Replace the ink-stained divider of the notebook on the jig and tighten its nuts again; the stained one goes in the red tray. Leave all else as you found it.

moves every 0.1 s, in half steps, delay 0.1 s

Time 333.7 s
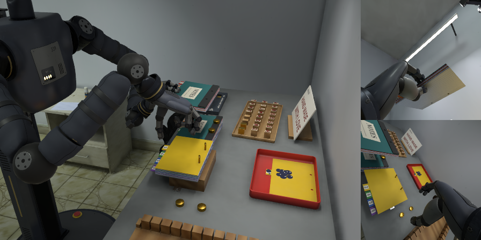C527 R497599444501600500596499529072t515503624i524590625m506591625r490540566l479539560e417597406 L495603519596487476512599495008t515470624i524447625m506447625r490457556l478458551e453606602

L477512399e510550413
L478514401e505544411
L481516408e502536415
L485520422
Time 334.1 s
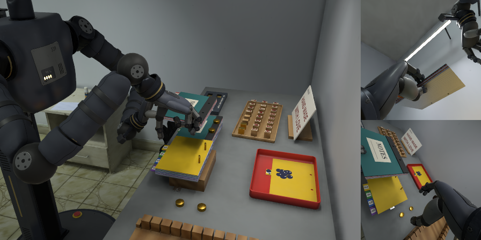C527 R497599444501600500596499529072t515503624i524590625m506591625r490540566l479539560e417597406 L491606500596487476512599495008t515470624i524447625m506447625r490457556l478458551e455614588

L487524435
L490530451501500498500
L492534464
L495532475499500497500
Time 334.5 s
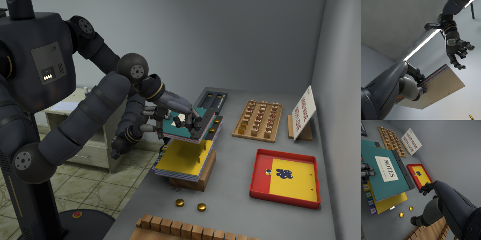C527 R497599444501600500596499529072t515503624i524590625m506591625r490540566l479539560e417597406 L488613484596487476513599496008t515470624i524447625m506447625r490457556l478458551e452621571

L495526482
L496520486501500498500
L499512491
L499504496501500498500
